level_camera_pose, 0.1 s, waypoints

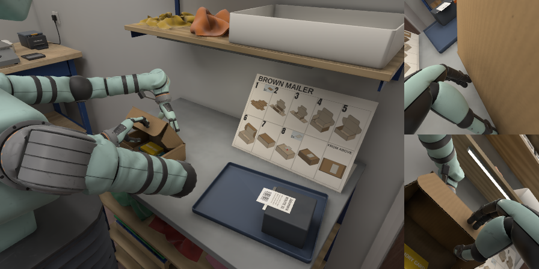R -209 473 785, 50 64 58, 43 -77 48, 41, tips 13 15 104, 18 69 105, 3 68 104. L -153 551 919, -27 96 -11, -77 -15 62, 81, tips 13 9 104, 18 -87 105, 4 -88 105. Base. Camera 1415, 0 52 85, 100 1 0
R448618446550564558543423548041t500500500i500500500m500500500 L462638480473596489423485562081t500500500i500500500m500500500 B500500500

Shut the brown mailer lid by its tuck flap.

R447623445552562559541422547047t500493500i499504500m501506500 L462637480468595495422477559081t500500501i500499499
